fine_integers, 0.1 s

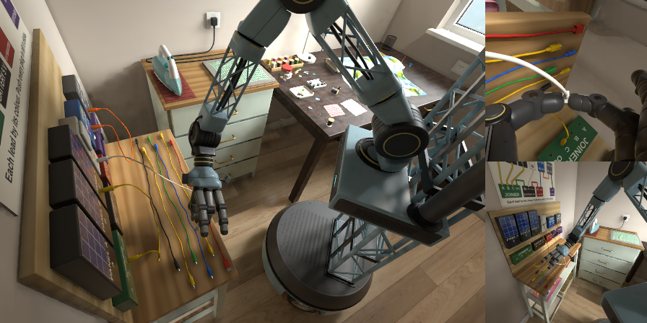R 518 414 836, -33 74 -58, -63 28 72, 3, tips 0 -15 157, 30 94 177, 0 11 160, -30 95 177. Base. Camera 335 702 1519, 18 -64 -75, -92 -37 10
51781,41380,83569,-12113,24885,14258,256,0,-1453,15700,3034,9415,17656,0,1133,15972,-3034,9482,17666,0,0,0

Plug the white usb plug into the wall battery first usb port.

53354,40317,84187,-9794,25496,15087,0,0,-332,15063,3034,9325,17678,0,-894,14685,-3034,9473,17674,-1,-1,-2
